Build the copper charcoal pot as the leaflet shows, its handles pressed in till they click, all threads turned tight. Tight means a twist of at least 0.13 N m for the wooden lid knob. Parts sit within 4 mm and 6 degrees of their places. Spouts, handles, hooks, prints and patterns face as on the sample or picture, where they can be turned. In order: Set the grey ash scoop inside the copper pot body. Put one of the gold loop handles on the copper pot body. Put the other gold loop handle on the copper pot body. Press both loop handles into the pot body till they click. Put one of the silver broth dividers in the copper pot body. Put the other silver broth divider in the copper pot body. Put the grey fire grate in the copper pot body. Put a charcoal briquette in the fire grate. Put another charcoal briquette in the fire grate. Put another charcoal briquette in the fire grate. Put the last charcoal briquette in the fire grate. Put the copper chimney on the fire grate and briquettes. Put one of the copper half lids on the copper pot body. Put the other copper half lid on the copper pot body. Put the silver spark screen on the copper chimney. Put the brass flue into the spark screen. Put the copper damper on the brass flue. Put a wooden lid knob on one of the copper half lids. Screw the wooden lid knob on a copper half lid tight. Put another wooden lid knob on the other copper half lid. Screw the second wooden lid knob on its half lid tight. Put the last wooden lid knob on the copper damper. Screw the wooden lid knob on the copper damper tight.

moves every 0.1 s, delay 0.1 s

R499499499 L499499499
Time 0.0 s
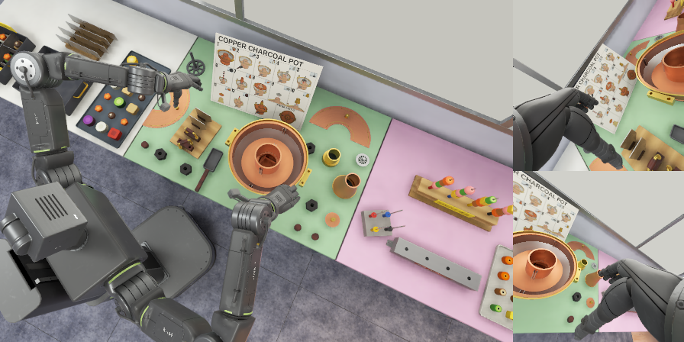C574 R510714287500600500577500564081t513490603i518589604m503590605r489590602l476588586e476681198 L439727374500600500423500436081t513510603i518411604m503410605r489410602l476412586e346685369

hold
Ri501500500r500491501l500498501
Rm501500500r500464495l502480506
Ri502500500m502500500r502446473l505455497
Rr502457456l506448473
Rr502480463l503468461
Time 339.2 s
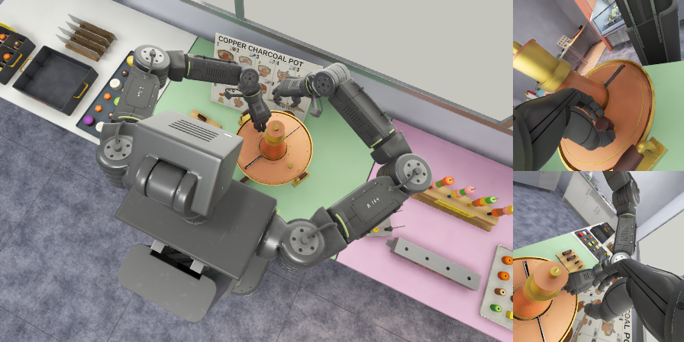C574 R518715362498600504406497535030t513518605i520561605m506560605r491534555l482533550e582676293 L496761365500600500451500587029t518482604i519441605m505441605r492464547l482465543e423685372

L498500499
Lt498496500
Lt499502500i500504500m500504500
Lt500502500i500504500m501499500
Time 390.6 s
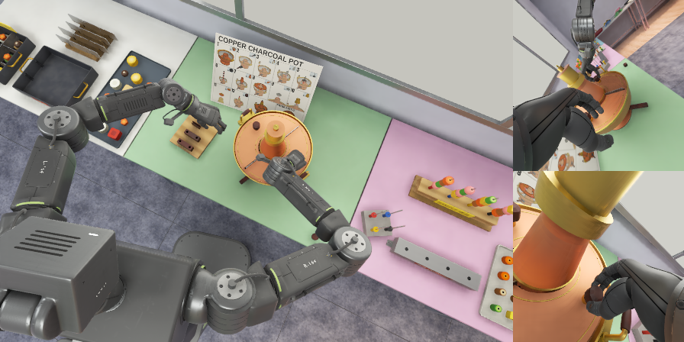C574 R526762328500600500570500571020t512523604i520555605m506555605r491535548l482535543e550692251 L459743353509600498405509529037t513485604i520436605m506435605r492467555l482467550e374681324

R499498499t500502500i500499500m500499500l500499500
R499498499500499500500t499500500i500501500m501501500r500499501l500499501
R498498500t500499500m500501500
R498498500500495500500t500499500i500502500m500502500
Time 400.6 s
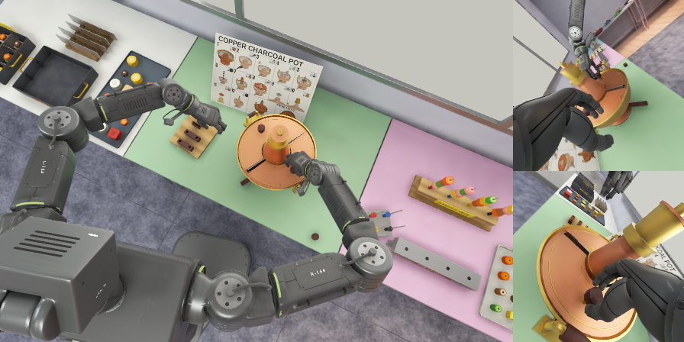C574 R529762323501600499432501573031t512517604i520561605m505561605r491534555l483533550e556680244 L459743353509600498405509529037t513485604i520436605m506435605r492467555l482467550e374681323

hold
hold
hold
R499499499
hold
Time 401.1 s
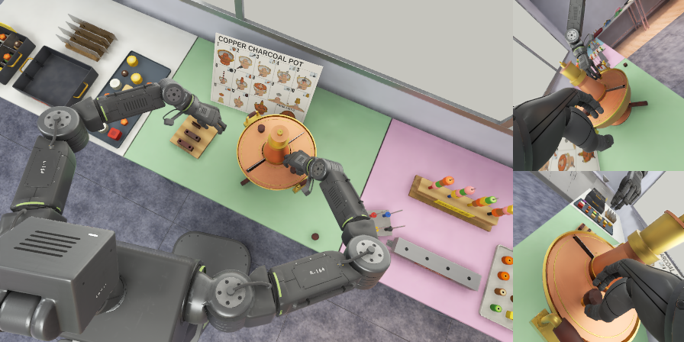C574 R528761323501600500427501569032t512517604i520561605m505561605r491534555l483533550e556680245 L459743353509600498405509529037t513485604i520436605m506435605r492467555l482467550e374681323

Rt501500500i500496500m500496500
R500499499500501500500
R500499498i500496500m500496500
R500499498i500496500m500496500
R500499498500501500500i500496500m500496500
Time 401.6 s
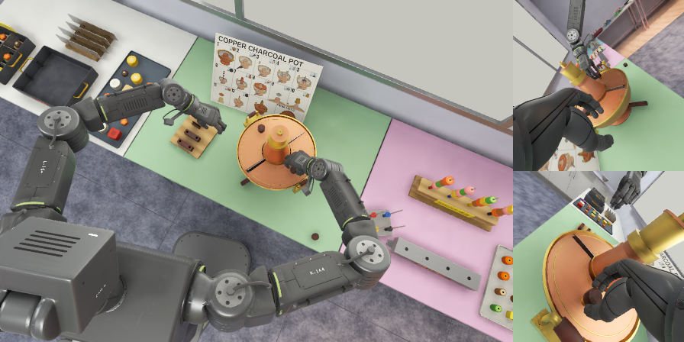C574 R529761323501600500428501569027t513517604i520557605m505556605r491534555l483533550e556680245 L459743353509600497405509529037t513485604i520436605m506435605r492467555l482467550e374681323

R499499499500502500500t499500500i500496500m500496500
R499500499500508500500t500507499i500498499m500498499
R499500499500519500500t501517496i499494498m500494497r500500498l500500498
R500500499500529499500t502527491i498489496m500489495
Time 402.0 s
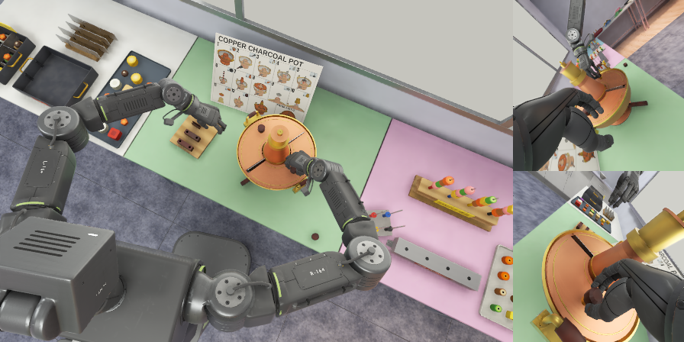C574 R529762323501600499433501575021t513520604i520553605m505554605r491534555l483533550e556680244 L459743353509600497405509529037t513485604i520436605m506435605r492467555l482467550e374681323

R499499499501532500500t503528489i498487495m499487494r500500497
R498498500501523500500t504527490i498486495m499485493l501500498
R499498500501513501500t506526490m499484493r500500498
Rt509527490r500500498l501500498
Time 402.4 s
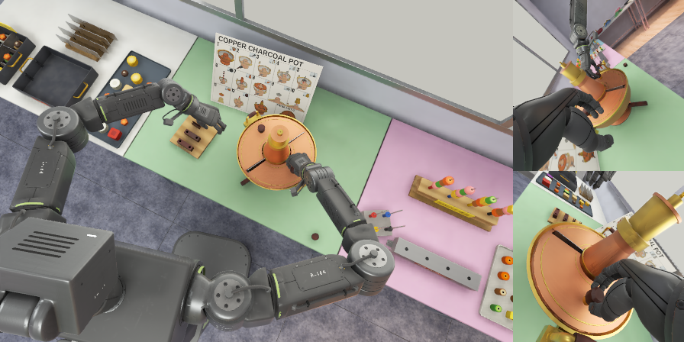C574 R528762322501600500456500590018t508522603i520551604m505555605r492534552l483533547e557677243 L458743353509600498405509529037t513485604i520436605m506435605r492467555l482467550e374681323

Ri497489496r500500498l500500498
hold
Rt510528489r500500498l500500498
hold
R500498500500503499500
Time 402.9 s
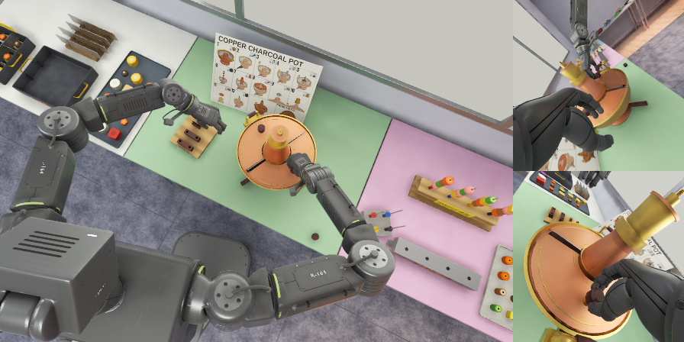C574 R528762322500600500458500591018t509522604i520551604m506555605r492534550l482533545e557677242 L459743353509600498405509529037t513485604i520436605m506435605r492467555l482467550e374681323

R501498500500508499500t510528489m498484493r500501498l500501499
R501499500500513499500
R501499499500517500500
R500499500500515500500
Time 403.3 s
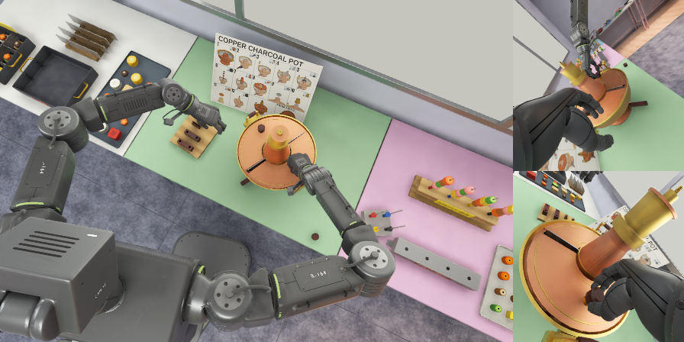C574 R528762322500600500468500595018t509523604i520551604m504554605r492534548l482534543e557678241 L459743353509600498405509529037t513485604i520436605m506435605r492467555l482467550e374681323

hold
Rt512527489i497488496r500501499l500501500
hold
hold
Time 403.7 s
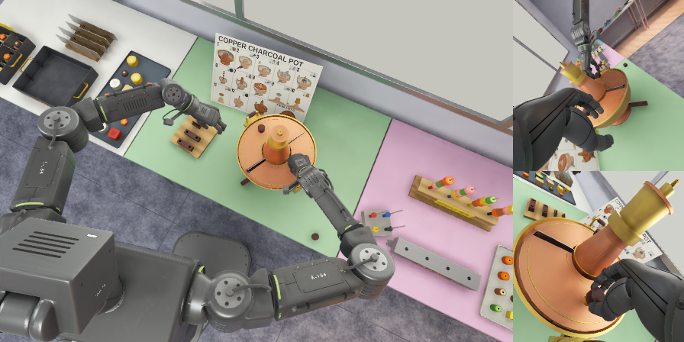C574 R528762322500600500475500597017t508523604i520551604m504554605r492535547l482534543e557678241 L459743353509600498405509529037t513485604i520436605m506435605r492467555l482467550e374681323

R501499500500500500500t512525491i498489496m501486494r500501500
R501499500500499500500t506512497i499495498m501493497
R501498500500496500500t499500500i500501500m499500500r500499500
R501498501500495499500t500499500m499501500r500499500e500494506
R501498501500495499500t500499500i499502500m499502500
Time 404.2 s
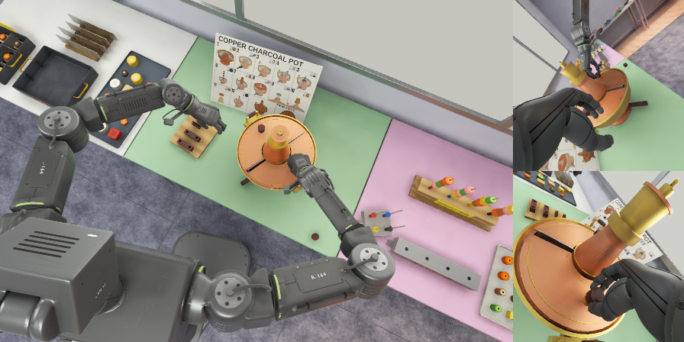C574 R529762323500600500474500596019t508522604i521552605m504555605r492536547l482535543e557678241 L459743353509600497405509529037t513485604i520436605m506435605r492467555l482467550e374681323

Rt500499500i499501500m500503500
R499499499500499500500t500497499i500503500m500504500
Rt502497500i500506500m501504500r500500503l500500502
Rt503498500i500506500r500499503l500499503
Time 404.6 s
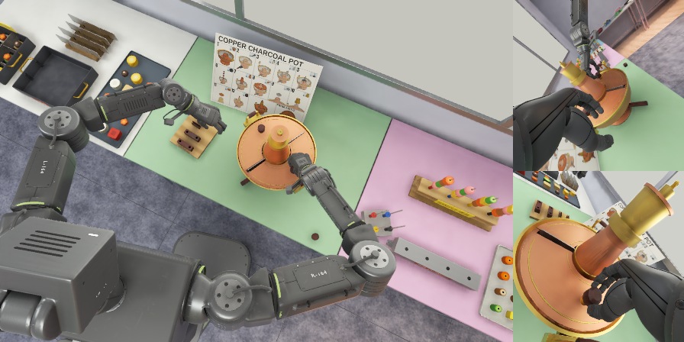C574 R529761323500600500469500595026t509518604i520556605m503558605r492535547l482535543e557677242 L459743353509600497405509529037t513485604i520436605m506435605r492467555l482467550e374681324

Rm502502500r500499506
Rt502501500l501498503
Rr500499503l501499503
Rr500500502l501499502
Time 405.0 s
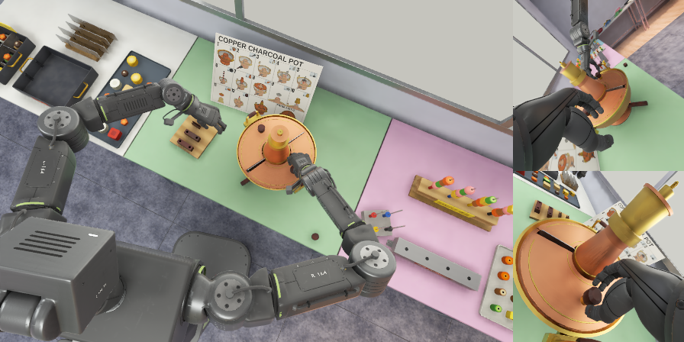C574 R529761323500600500470500595032t511517604i520561605m505560605r492534553l482533547e557677242 L459743353509600498405509529037t513485604i520436605m506435605r492467555l482467550e374681323

R498499499l500500502
hold
Rr500500501
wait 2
R498499498t501504500i500496500m500496500
R498499497
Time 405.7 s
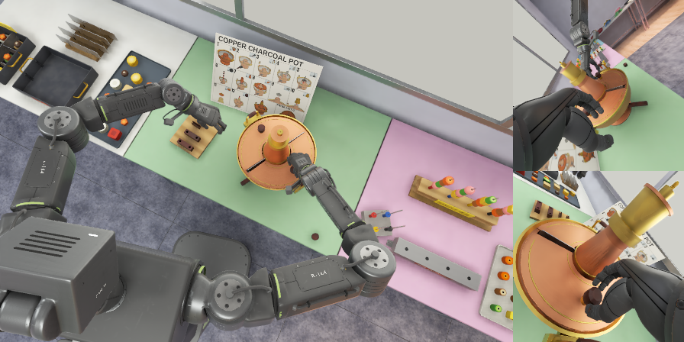C574 R529761323500600500470500595030t512518604i520560605m505560605r492533555l482533550e557677242 L459743353509600497405509529037t513485604i520436605m506435605r492467555l482467550e374681323

Ri500496500m500496500
Rt500498500i500496500m500496500
Ri500496500m500496500
Ri499496500m500501500
Ri499499500m500499500
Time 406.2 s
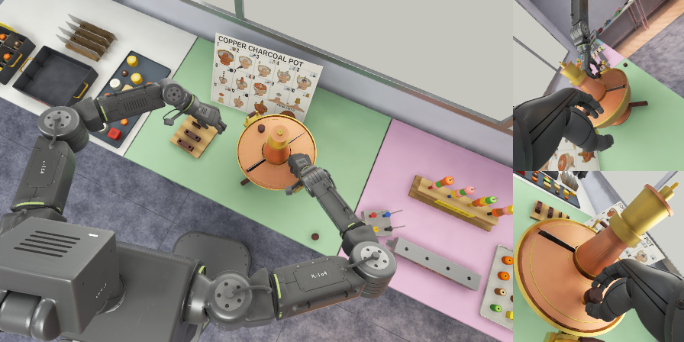C574 R529761323500600500470500595025t512518604i520555605m505555605r492533555l482533550e557677241 L459743353509600497405509529037t513485604i520436605m506435605r492467555l482467550e374681323

Rt501505499i499499499m500498499r500500499
R498500498t501507499i500498499m500496499r500500498l500500498
R497500498r500500497
R496499498t500504500l501500498
R495499498t500503500r500500498l501501498
